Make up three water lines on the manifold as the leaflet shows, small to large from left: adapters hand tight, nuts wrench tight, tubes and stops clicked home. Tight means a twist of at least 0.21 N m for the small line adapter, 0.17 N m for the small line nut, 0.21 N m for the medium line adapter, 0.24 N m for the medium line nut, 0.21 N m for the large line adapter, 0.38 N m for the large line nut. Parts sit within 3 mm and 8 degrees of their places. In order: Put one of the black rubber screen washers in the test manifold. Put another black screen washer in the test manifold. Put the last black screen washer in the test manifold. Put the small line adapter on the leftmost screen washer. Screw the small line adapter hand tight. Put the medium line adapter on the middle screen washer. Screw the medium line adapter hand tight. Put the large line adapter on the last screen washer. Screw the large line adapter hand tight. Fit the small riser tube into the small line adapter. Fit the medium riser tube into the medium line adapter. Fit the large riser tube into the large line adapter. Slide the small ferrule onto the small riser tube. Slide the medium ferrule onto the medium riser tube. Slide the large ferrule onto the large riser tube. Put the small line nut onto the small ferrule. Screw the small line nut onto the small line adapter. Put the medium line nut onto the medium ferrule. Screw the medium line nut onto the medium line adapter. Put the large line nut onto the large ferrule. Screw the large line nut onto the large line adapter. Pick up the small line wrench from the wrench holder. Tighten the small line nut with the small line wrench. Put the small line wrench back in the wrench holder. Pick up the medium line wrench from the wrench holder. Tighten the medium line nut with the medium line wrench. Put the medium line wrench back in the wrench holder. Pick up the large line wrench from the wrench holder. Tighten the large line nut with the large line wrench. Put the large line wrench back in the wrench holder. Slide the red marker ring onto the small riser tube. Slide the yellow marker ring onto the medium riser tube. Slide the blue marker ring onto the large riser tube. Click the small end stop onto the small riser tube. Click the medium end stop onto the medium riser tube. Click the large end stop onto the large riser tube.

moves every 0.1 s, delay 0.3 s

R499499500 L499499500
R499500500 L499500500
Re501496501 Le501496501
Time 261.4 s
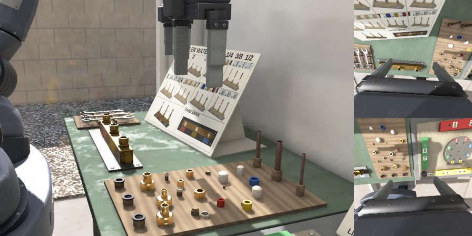C515 R508523385500600500536500407110e446453337 L499525495500600500536500407110e422459485

Re502491501 Le501492501
R499500500e503487501 Le502488501
Re503485502 Le503486501
Re504482502 Le503484502
Re505481502 Le504483502
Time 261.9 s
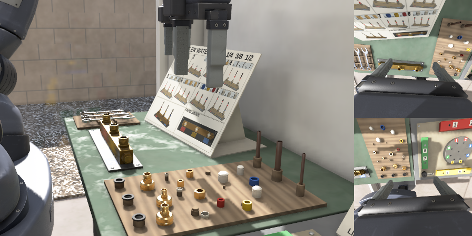C515 R508523385500600500536500407110e447451338 L499525495500600500536500407110e422457485

Re505480502 Le504482502
Re505481503 Le504483502
Re505483503 Le504485502
R499499500e505486502 Le504487501
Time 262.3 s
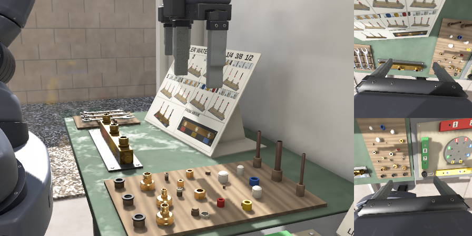C515 R508523385500600500536500407110e448444338 L499525495500600500536500407110e423451486

Re504489502 L499499499e503490501
R499498499 L499498499e502494501
hold
hold
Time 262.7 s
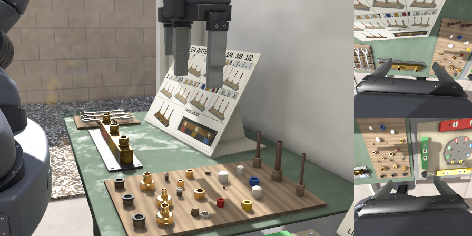C515 R508523385500600500536500407110e450437339 L499526495500600500536500407110e425444487

hold
hold
B499503500
B497514500
R498499501 B494530500
